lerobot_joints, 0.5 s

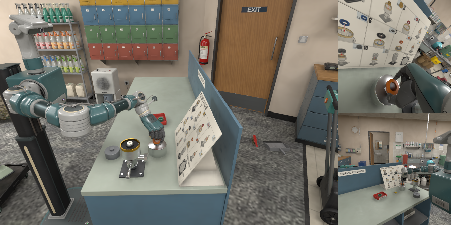R joints 88 31 -96 91 51 -90 102, 633 -117 84, 1 0 -100, 77 -64 1, 24, tips 15 20 124, 15 74 126, 6 44 70, -10 40 62, -21 39 56. Torso joints 688. Base. Camera 699 -909 648, 0 89 -46, 100 0 -1
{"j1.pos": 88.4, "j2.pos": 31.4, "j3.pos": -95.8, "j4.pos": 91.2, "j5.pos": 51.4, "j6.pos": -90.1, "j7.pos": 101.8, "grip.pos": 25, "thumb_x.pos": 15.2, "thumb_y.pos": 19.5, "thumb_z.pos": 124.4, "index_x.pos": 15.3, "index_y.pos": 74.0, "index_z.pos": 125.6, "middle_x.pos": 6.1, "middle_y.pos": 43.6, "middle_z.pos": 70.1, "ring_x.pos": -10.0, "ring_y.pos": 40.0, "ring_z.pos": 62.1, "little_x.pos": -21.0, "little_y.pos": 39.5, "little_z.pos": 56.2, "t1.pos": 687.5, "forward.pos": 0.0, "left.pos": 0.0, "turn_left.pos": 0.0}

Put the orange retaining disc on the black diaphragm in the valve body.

{"j1.pos": 89.0, "j2.pos": 31.6, "j3.pos": -95.3, "j4.pos": 91.4, "j5.pos": 51.9, "j6.pos": -90.7, "j7.pos": 101.3, "grip.pos": 10, "thumb_x.pos": 15.3, "thumb_y.pos": 28.3, "thumb_z.pos": 123.4, "index_x.pos": 16.1, "index_y.pos": 64.8, "index_z.pos": 123.5, "middle_x.pos": 6.1, "middle_y.pos": 43.7, "middle_z.pos": 64.2, "ring_x.pos": -9.9, "ring_y.pos": 41.3, "ring_z.pos": 56.6, "little_x.pos": -20.9, "little_y.pos": 40.2, "little_z.pos": 52.1, "t1.pos": 687.5, "forward.pos": 0.0, "left.pos": 0.1, "turn_left.pos": 0.0}
